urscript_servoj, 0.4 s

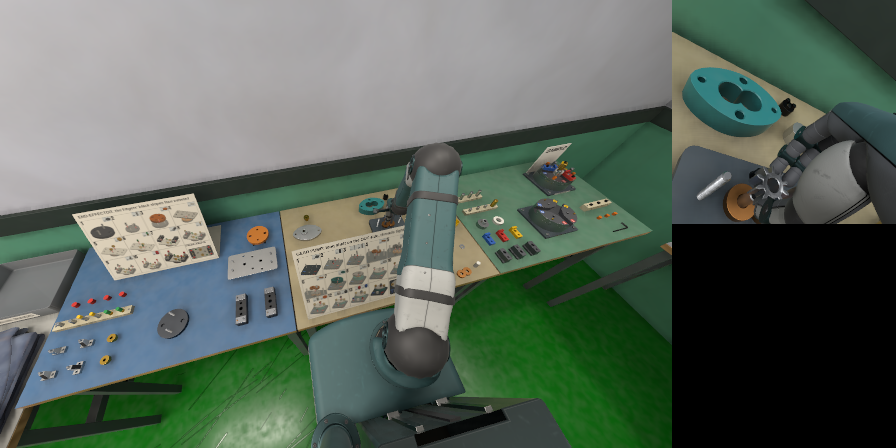R joints 23 55 101 -13 1, 612 -216 86, 1 1 -100, 92 -40 0, 24, tips 15 27 124, 21 66 125, 4 65 125. Torso joints 777. Base. Camera 13 158 900, 59 -12 -80, -20 -98 0
servoj([0.3987, 0.9660, 1.7579, -0.2308, 0.0138])
rq_move(192)
set_thumb([0.015, 0.027, 0.124])
set_index([0.021, 0.066, 0.125])
set_middle([0.004, 0.065, 0.125])
set_torso([0.777])
set_base([0.000, 0.000, 0.0000])

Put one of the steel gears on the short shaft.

servoj([0.3989, 0.9777, 1.7546, -0.2397, 0.0137])
rq_move(231)
set_thumb([0.016, 0.039, 0.121])
set_index([0.021, 0.058, 0.123])
set_middle([0.004, 0.061, 0.124])
set_base([0.000, 0.000, -0.0004])
